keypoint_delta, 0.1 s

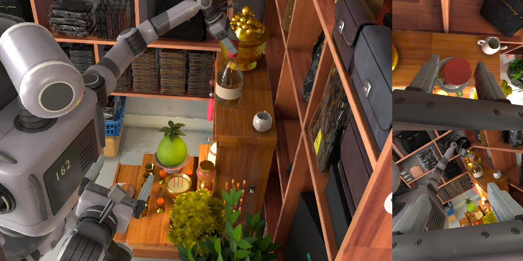R -117 648 616, 22 7 97, 94 26 -23, 94. L 176 826 1450, 61 79 -9, -17 2 -99, 59. Camera 1913, 3 65 76, 100 -4 0

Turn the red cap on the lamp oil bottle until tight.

R500500500 L500500491511500518490500520
